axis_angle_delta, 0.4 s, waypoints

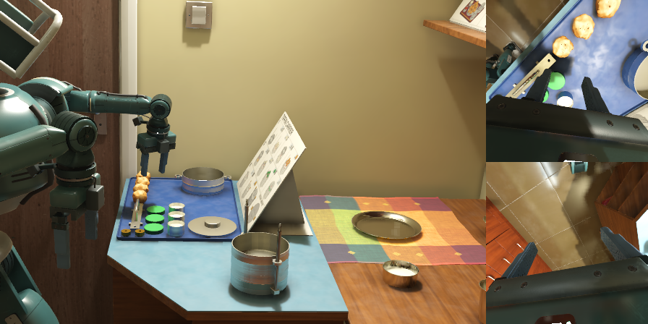R 332 -259 275, 1 1 -100, 0 100 1, 110. L 199 608 122, -13 8 -99, 64 77 -2, 54. Base. Camera 786 -1288 797, -15 94 -31, 98 18 5

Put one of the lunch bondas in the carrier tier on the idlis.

right position: 0.0 0.0 -0.1
left position: -6.2 7.4 -3.7; rotation: 0.22 0.05 0.97 9.8
base: 0.0 0.0 0.0
